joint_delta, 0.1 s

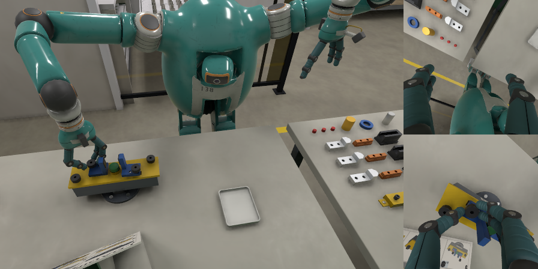R joints 73 100 -68 107 -79 79 80, 397 -446 966, 0 0 -100, -56 83 0, 22, tips 0 -20 145, 12 17 146, -12 21 147. L joints 109 95 -61 128 -56 102 -2, 300 270 1152, 1 0 -100, 42 -91 1, 126, tips 0 75 145, 12 -74 147, -12 -74 147. Torso joints 473. Base. Camera 918 -227 1548, -70 15 -70, 19 98 2

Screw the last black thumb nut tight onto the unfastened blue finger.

R493499508500499502360510t500496500i500507501m500504500 B500500500
